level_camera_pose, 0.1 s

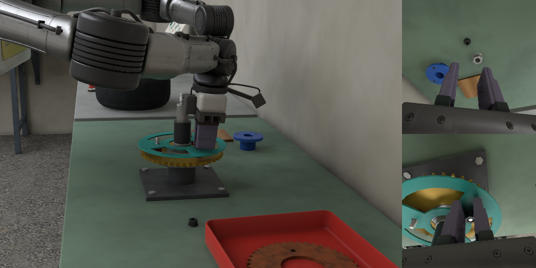R 15 308 1062, -7 100 -1, 19 0 -98, 15. L 33 256 1288, 0 100 0, -95 0 32, 30. Base. Camera 418, 1 27 96, 100 -3 0
R504577515493600499519500402015 L508564572500600500405500532030 B500500500

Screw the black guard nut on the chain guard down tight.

R504577515493600499519500402007
